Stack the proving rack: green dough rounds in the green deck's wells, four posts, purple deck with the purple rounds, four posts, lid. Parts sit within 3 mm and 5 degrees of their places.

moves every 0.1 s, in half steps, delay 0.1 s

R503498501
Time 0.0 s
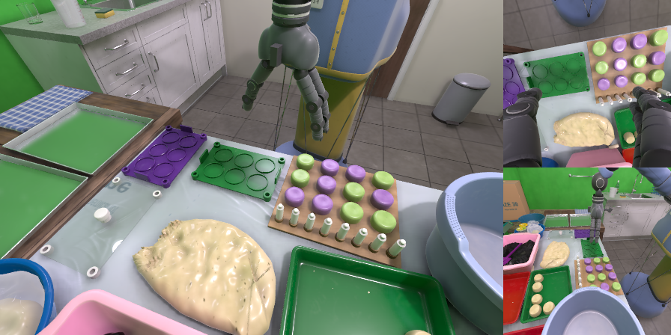C546 R514575355500600500582500443152t500408677i515590678m485590678e449458439

R501498502
R498498504 B500500502
R490498506500502500500 B500500505
R485498510500504500500 B500500508
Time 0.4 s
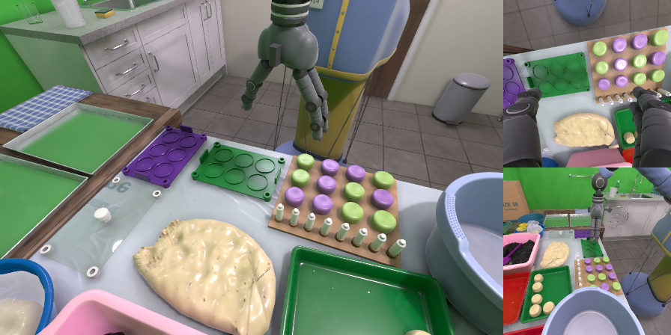C546 R514575356501600500582500443152t500408677i515590678m485590678e449458439

R479498511500506500500 B500500511
R475498513500506500500 B500500513
R470498516501506502500 B500500515
R467498518501506502500 B500500517
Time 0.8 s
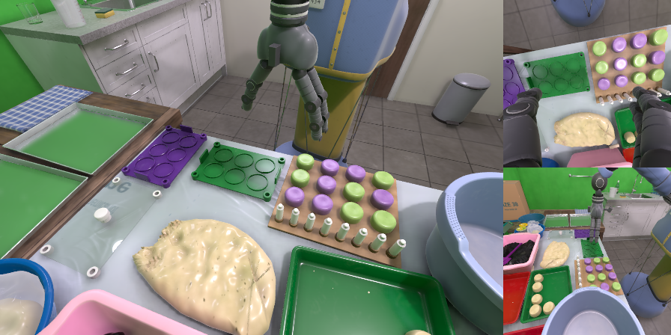C546 R514575356501600501582500443152t500408677i515590678m485590678e447459437

R462496519500506500500e469502526 B500500519
R457498522500508500500e467500530 B500500521
R454498524500510500500 B500500522
R452498525500510500500 B500500523
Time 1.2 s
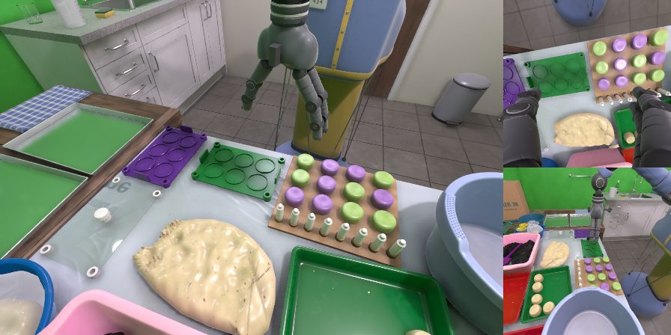C546 R514575356501600501582500443152t500408677i515590678m485590678e444458435

R452498525500510500500 B500500524
R450498526501508502500 B500500525
R450498526501510502500e465502534 B500500524
R450496526501510502500e464500537 B500500524
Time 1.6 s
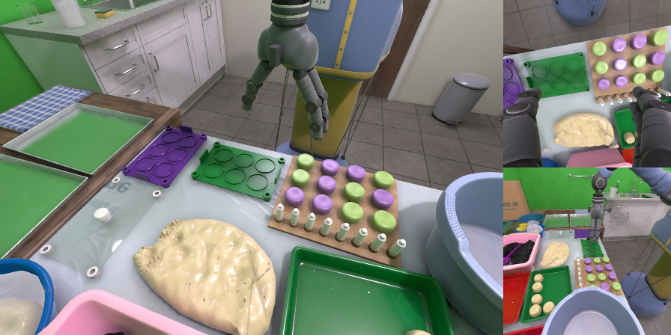C546 R514575355501600501582500443152t500408677i515590678m485590678e441459432

R452496525500510500500e461504536 B500500524
R452498525500508500500 B500500524
R454498524500508500500 B500500523
R458498524501508502500 B500500521
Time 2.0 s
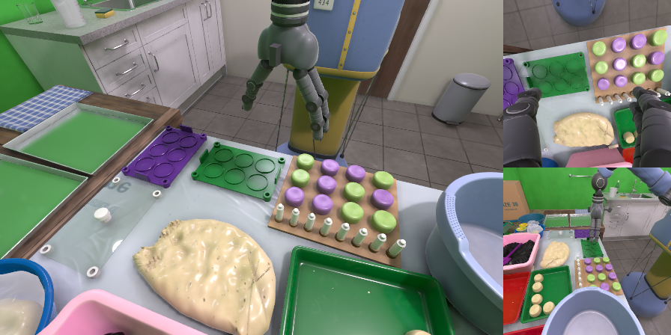C546 R514575355501600500582499443152t500408677i515590678m485590678e439460430

R461498520501508502500 B500500519
R465498519500508500500 B500500518
R468498517500506500500e474502526 B500500516
R473498514501506502500e481500519 B500500514
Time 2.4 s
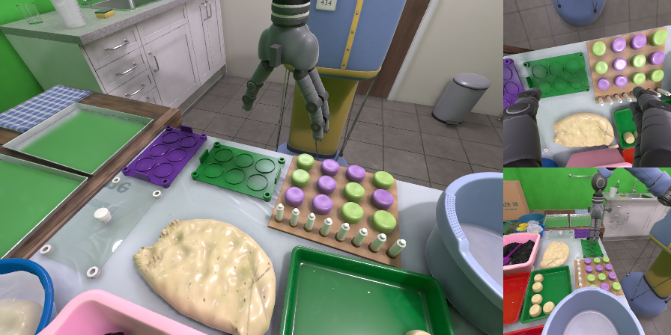C546 R514575355501600501582500443152t500408677i515590678m485590678e437461428

R479496511 B500500511
R485496510498504501500 B500500509
R488496507 B500500506
R494498506 B500500504
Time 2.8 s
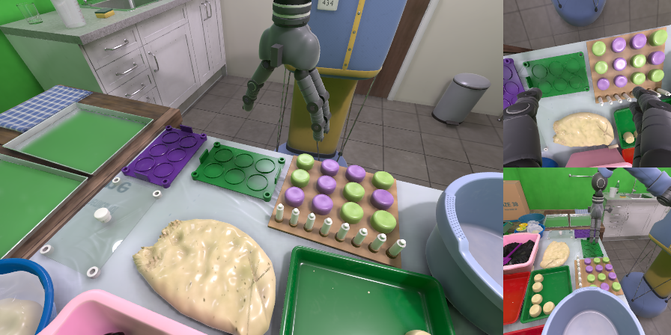C546 R515575355500600500582500443152t500408677i515590678m485590678e436461427

hold
hold
hold
R510510508500492500500t500506500i500494500m500494500e506494499
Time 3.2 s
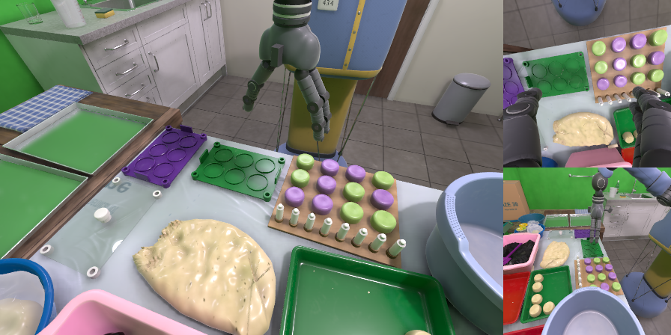C546 R515575355500600500582500443152t500408677i515590678m485590678e436461426

R517524513500484500500t500512500i500488500m500488500e508496495
R524534516500478500500t500511500i500489500m500489500e507506489
R524538516500474500500t500510499i500490499m500490499
R524540516500470500500t500507499i500490499m500490499
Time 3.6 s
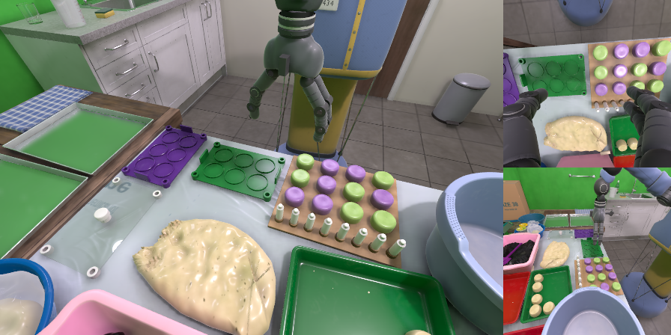C546 R518580358500600500589500454136t500420677i515578679m485578679e438460425

R523540518498466501500t500506500i500489500m500489500
R525538517500464500500t500506500i500488500m500488500
R525538517500464500500t500507500i500488500m500488500
R525538517500462500500t500508500i500488500m500488500e510514482
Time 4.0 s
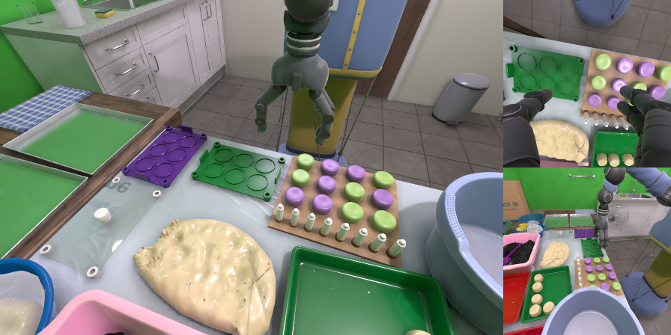C546 R523590361500600500598500480112t500429677i515563678m485563678e440465420

R525538517500462500500t500508500i500488500m500488500e510512482
R526538519500462500500t500508500i500488500m500488500e509516480
R523538518500462500500t500509500i500488500m500488500e509518480
R524538516500462500500t500509500i500488500m500488500
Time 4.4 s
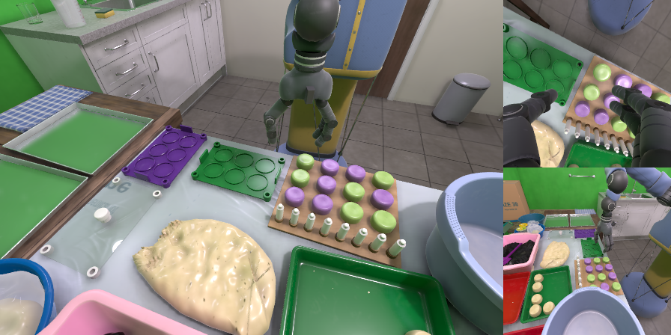C546 R528599365500600500600500508088t500439677i515549678m485549678e443467416

R525538517500462500500t500510500i500488500m500488500
R525538517498464501500t500509500i500495500m500495500
R525538517499466498500t500511500i500495500m500495500
R525538517499470498500t500512500
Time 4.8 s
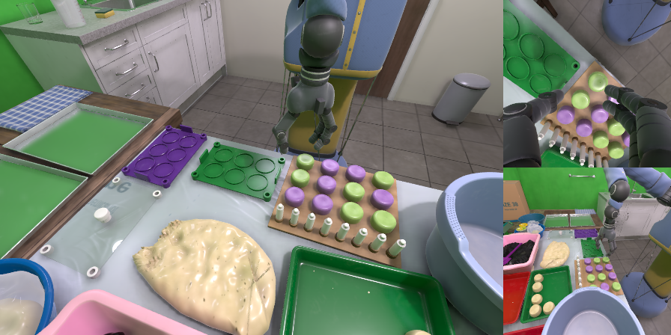C546 R533607368500600500594500534067t500450677i515540678m485540678e446470411

R523538518500472500500t500501500i500499500m500499500e515518479
R522536517500476500500t500506499i500493499m500493499
R520528513500482500500t500504500i500499500m500499500
R513516509500490500500t500507499i500496499m500496499
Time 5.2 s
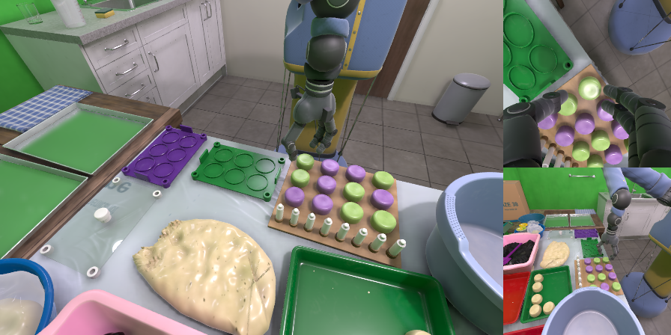C546 R537615371500600500587500550055t500458676i515535678m485535678e450474407

Rt500515497i500491498m500491498
R501498502t500501500i500502500m500502500
hold
hold
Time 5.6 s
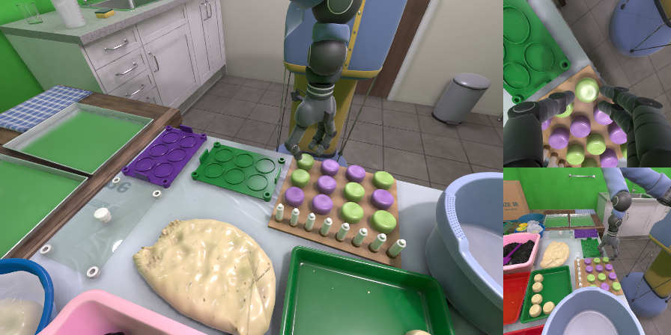C546 R537616372500600500586500551044t500466675i515532677m485532677e450474406

hold
R504496502
R506496501
hold
hold
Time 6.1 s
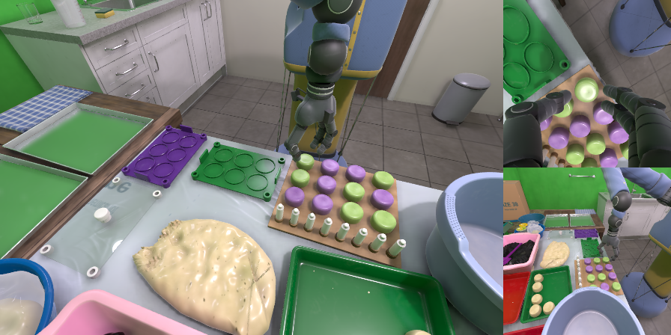C546 R537616372500600500586500551053t500461676i515537678m485537678e450474406

hold
R499514503
R498530501498500501500
R498536501
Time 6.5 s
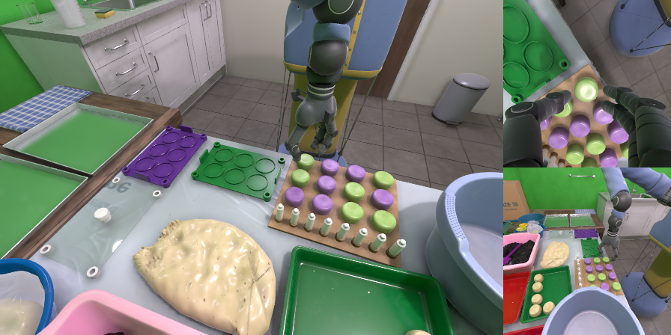C546 R537618372500600500586500551053t500461676i515537678m485537678e450477405

R500528500t500504500i500497500m500497500
R502516503i500496500m500496500
R504506502t500504500e501504497
Rt500504500i500496500m500496500
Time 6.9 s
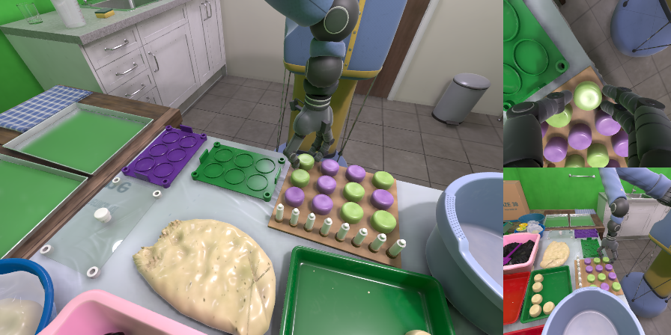C546 R537623372500600500586500551048t500464676i515534678m485534678e450480404

Rt500501500i500500501m500499500
Rt500503500i500498500m500498500
Rt500503499
R501496502t500504499i500497499m500497499
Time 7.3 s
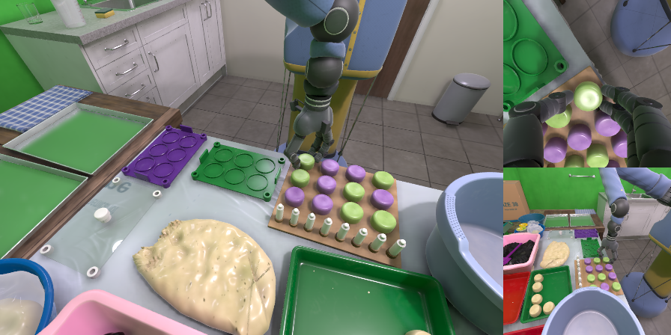C546 R537623372500600500586500551045t500466676i515533678m485533678e451479404

R501480502t500504499
R497466502m500496499
R474464504m500497500
R444472509e452484544
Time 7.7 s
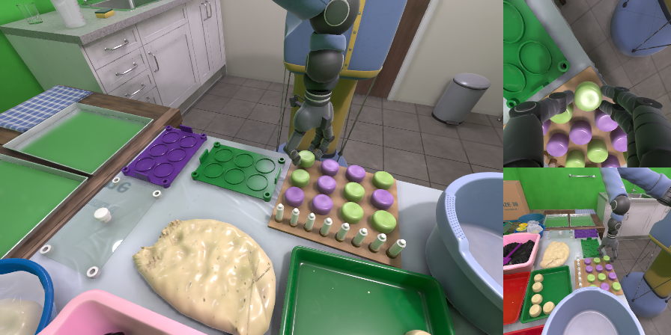C546 R535619372500600499586500551044t500466676i515532678m485533678e448476407

R416482512e431490560
R398488514e417500571
R389492515e416504576
R389492515e422504579
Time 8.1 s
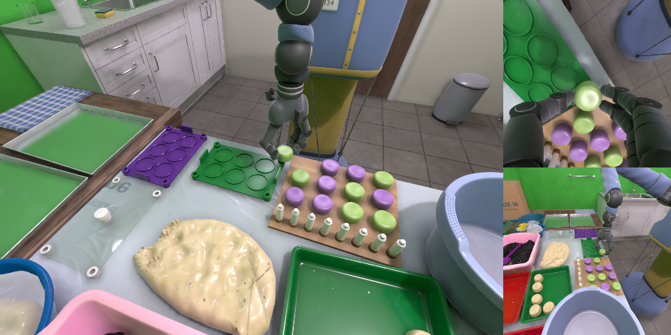C546 R515616374501600499586500551043t500467676i515532678m485532678e432475421

R392494516e424514578
R402492514e420540576
R422494511e435540562
R444496509i500498500m500497499
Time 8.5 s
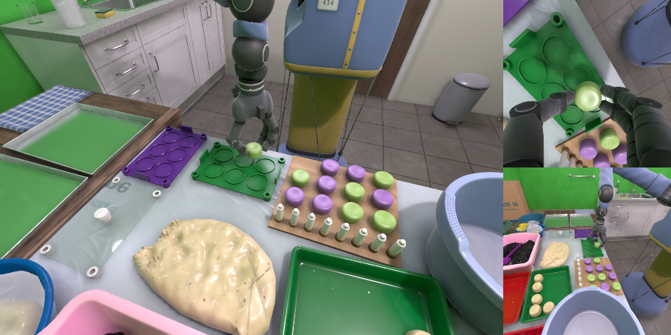C546 R494615377501600500586500551043t500467676i515532678m485532678e417480437

R476496503
hold
Rt500503500
R503496501
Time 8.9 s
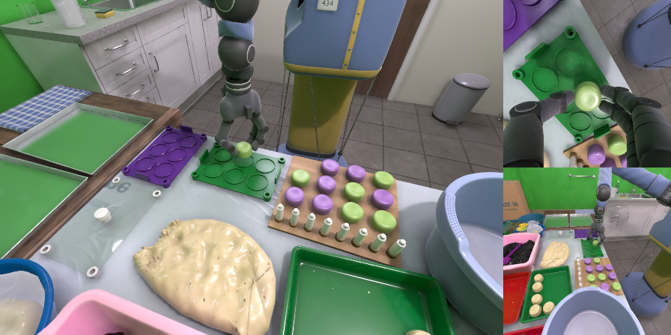C546 R491615378500600500586500551042t500467676i515531678m485532678e415481439

hold
Rt500504499i500498500m500497500
R501508502
R501528502
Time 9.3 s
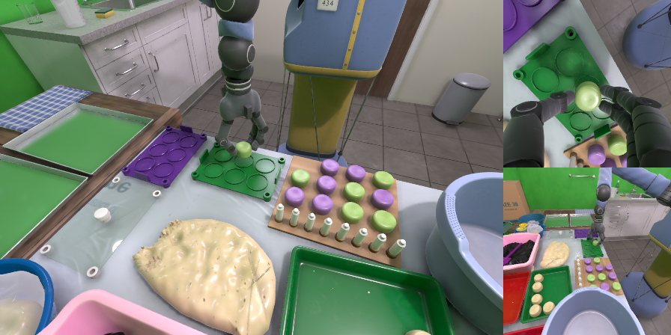C546 R490615378500600500586500551041t500468676i515531678m485532678e415481439

R501538502
R501534502i500497499m500496499
R501518502
R502506503
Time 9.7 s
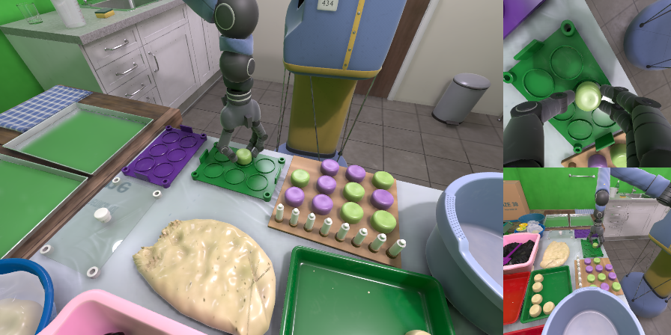C546 R490623378500600500586500551041t500468676i515531678m485531678e415486437

R503498501
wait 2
Rt500502500i500499500m500498500
Rt500499500i500501500m500501500
Rt500498500i500502500m500502500
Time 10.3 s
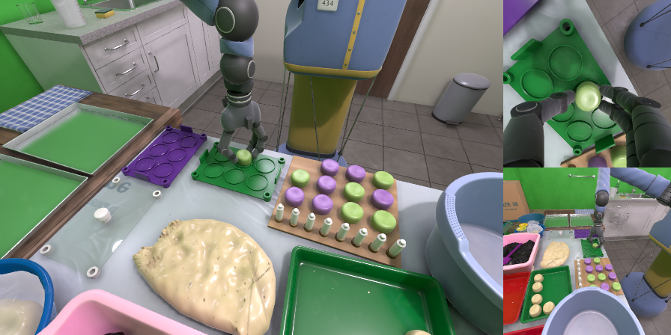C546 R490623378500600500586500551040t500468676i515530678m485531678e415486436

Rt500497500i500503500m500503500
Rt500496500i500504500m500504500
Rt500496500i500505500m500504500
Rt500496500
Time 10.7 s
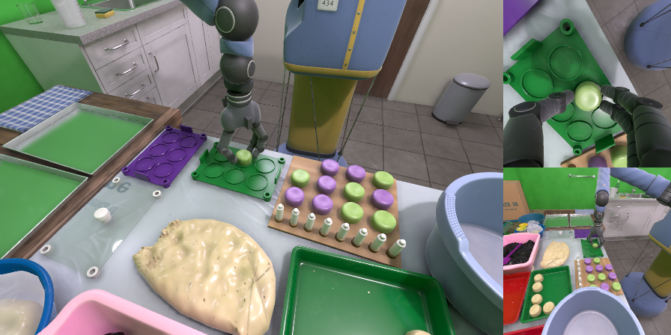C546 R490623378500600500586500551048t500464676i515534678m485535678e415486436

R501494502m500502500
R503478501
R507464500m500501500e503480508
R524460490e516472492
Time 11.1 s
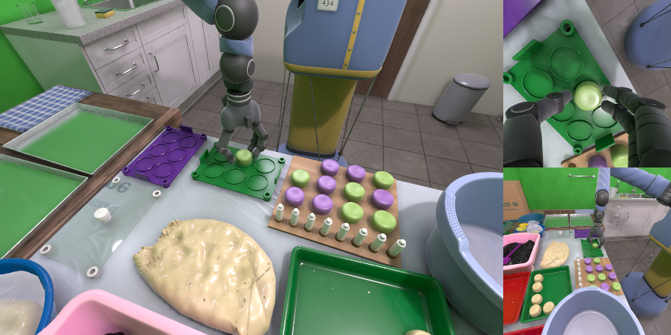C546 R490621377500600500586500551053t500461676i515537678m485537678e415484437

R547466478
R574478461
R594492451
R601498446e575498416
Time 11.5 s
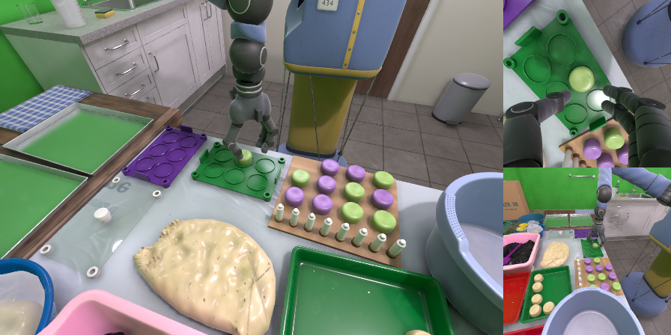C546 R501615372500600500586500551054t500461676i515537678m485537678e425480426

R603498445e578500418
R600498449e574504426
R592500452e569512433
R573500462e556508451
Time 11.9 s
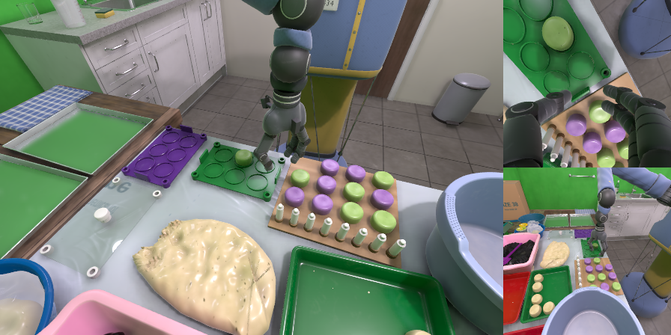C546 R522615360500600500586500551054t500461676i515537678m485537678e442480410

R551498475
R526496489
hold
hold
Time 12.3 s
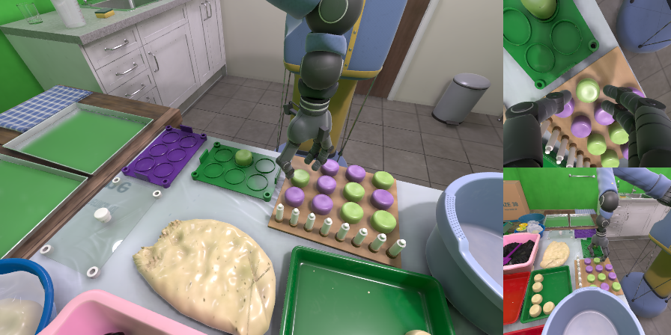C546 R531616355500600500586500551054t500461676i515537678m485537678e447480406

hold
R503516501
R503532501
R501538502
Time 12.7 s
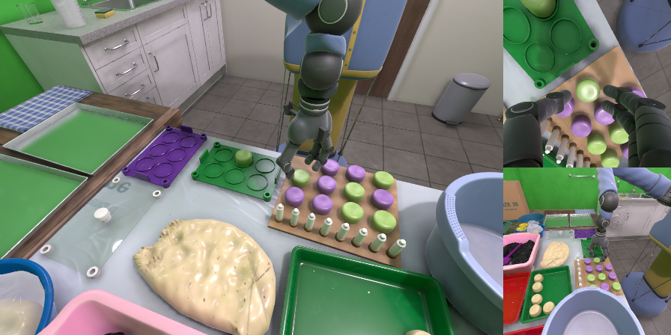C546 R531617355500600500586500551054t500461676i515537678m485537678e447481405

R501530502t500504500i500496500m500496500
R503516501t500505500m500495500
R503504501i500496500
Rt500504500i500496500m500496500
